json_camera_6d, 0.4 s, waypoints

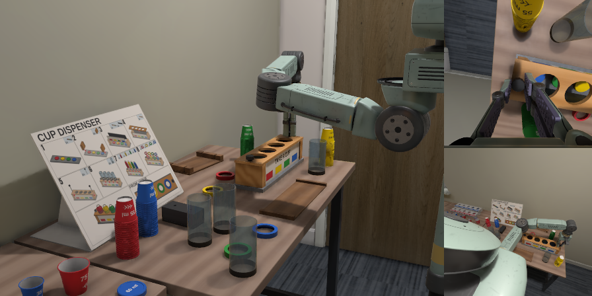R 245 -64 1714, 1 97 26, -29 25 -92, 24. Base. Camera 507, -1 -96 -26
{"arm": {"position": [0.245, -0.064, 1.714], "rotation": [0.957, 0.068, -0.281, -0.289, 0.253, -0.923], "gripper": 0.024}, "base": [0.000, 0.000, 0.000]}

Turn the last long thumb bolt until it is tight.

{"arm": {"position": [0.245, -0.064, 1.714], "rotation": [0.330, 0.243, -0.912, -0.944, 0.094, -0.317], "gripper": 0.014}, "base": [0.000, 0.000, 0.000]}
